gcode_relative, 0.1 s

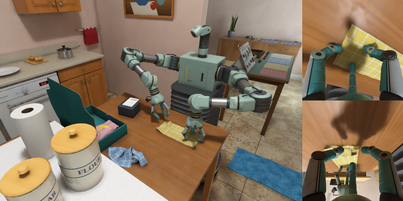R 414 -63 53, 0 41 -91, -86 46 20, 49, tips 0 -33 147, 28 16 146, -28 16 146. L 453 171 16, -1 0 -100, 86 -51 0, 60, tips 0 38 146, 33 -19 147, -33 -19 147. Base. Camera 1215 463 710, -69 -53 -50, -61 80 -1

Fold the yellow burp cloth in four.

T1 G91 G1 X-0.1 Y-1.7 Z1.9 A-0.2 B0.0 C0.0 S49.7
T2 G91 G1 X-0.1 Y3.8 Z1.0 A1.3 B-0.2 C0.0 S61.2
